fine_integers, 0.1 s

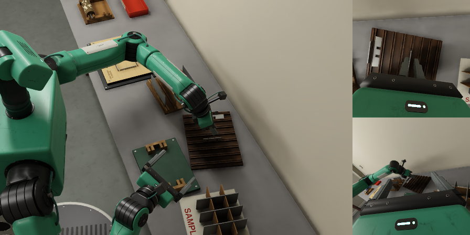R 491 -154 291, 68 72 -10, 66 -67 -33, 110. L 674 147 87, 42 -1 -91, -2 -100 0, 15. Base. Camera 379 -934 1399, 9 66 -75, 99 -13 1
49117,-15447,29052,-18522,-4512,-14508,11000,67412,14672,8655,30676,-258,6702,1469,0,0,0

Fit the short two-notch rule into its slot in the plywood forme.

49109,-15418,29049,-18517,-4520,-14518,11000,67391,14828,7758,30668,-265,6779,1469,3,4,-3
